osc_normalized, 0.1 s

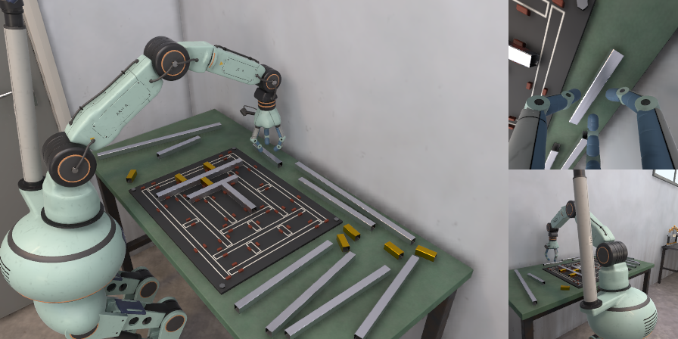R 594 -57 40, 0 0 -100, 100 -8 0, 44, tips 0 -30 147, 26 15 146, -26 15 146. Base. Camera -239 -1112 844, 49 67 -56, 79 -61 -3

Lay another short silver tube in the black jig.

[0.000, 0.000, -0.004, 0.000, 0.000, 0.000, 0.38, 0.000, 0.000, 0.000, 0.000, 0.000, 0.000, 0.000, 0.000, 0.000, 0.000, 0.000, 0.000]
